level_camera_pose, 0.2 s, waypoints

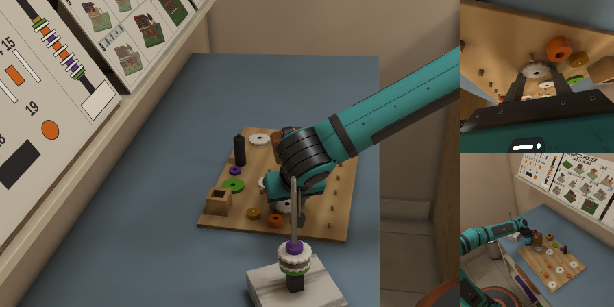R 69 717 976, -11 82 56, -98 0 -18, 52. Camera 1564, -4 52 85, 100 7 0
R517679494489582556402500482052

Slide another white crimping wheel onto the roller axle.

R517671493488582556402500479042
